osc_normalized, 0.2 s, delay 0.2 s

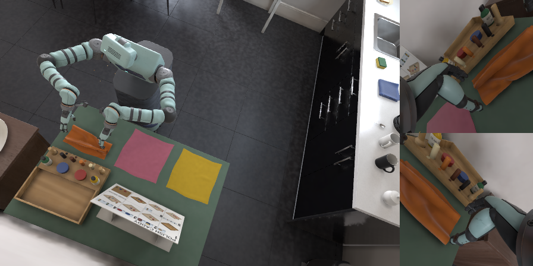R 671 -109 888, 2 0 -100, 100 0 2, 66, tips 12 0 104, 18 78 105, 4 78 105. L 668 105 889, 2 0 -100, -100 0 -2, 66, tips 12 0 105, 18 -78 105, 3 -78 105. Base. Camera 1064 553 2214, -45 1 -89, -35 92 19

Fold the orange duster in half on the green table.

[-0.024, 0.002, 0.008, 0.000, 0.000, 0.000, -0.64, 0.000, 0.000, 0.000, 0.000, 0.000, 0.000, 0.000, 0.000, 0.000, -0.021, -0.002, 0.004, 0.000, 0.000, 0.000, -0.64, 0.000, 0.000, 0.000, 0.000, 0.000, 0.000, 0.000, 0.000, 0.000, 0.000, 0.000, 0.000]
